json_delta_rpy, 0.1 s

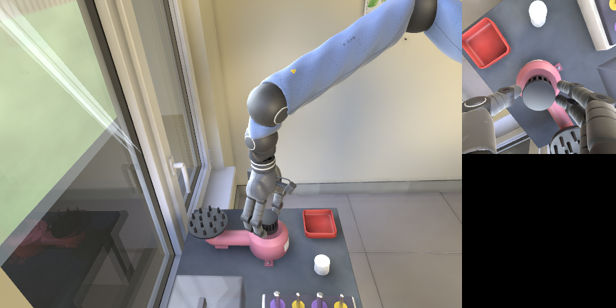R 732 -486 885, 0 0 -100, 57 82 0, 66, tips 0 -45 176, 15 43 178, -15 43 178. Base. Camera 701 138 1510, 14 -83 -54, -99 -10 -11

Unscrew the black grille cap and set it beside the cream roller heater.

{"arm": {"position": {"x": -0.1, "y": 0.4, "z": -0.4}, "rotation": {"roll": 0.0, "pitch": 0.1, "yaw": -10.4}, "thumb": {"thumb_x": 0.0, "thumb_y": 1.3, "thumb_z": 0.0}, "index": {"index_x": 0.0, "index_y": -1.4, "index_z": 0.0}, "middle": {"middle_x": 0.0, "middle_y": -1.6, "middle_z": 0.0}}}
